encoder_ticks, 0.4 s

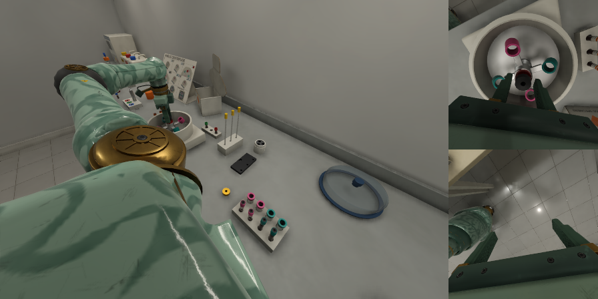R joints 92 31 80 94 48 132 8, 198 -677 196, 0 0 -100, 0 -100 0, 110. L joints 85 116 -89 69 130 -97 146, 146 764 147, 0 0 -100, 29 96 0, 42. Torso joints 287. Base. Head 65 43. Camera 122 75 528, 31 66 -68, 91 -42 0
3089,2403,2959,3114,2594,3544,2143,110,3011,3365,1040,2833,3531,939,3704,42,287,0,0,2048,2786,2537

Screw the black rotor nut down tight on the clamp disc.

3089,2403,2958,3115,2594,3544,2143,110,3010,3364,1041,2832,3532,937,3705,12,287,0,0,2048,2786,2537
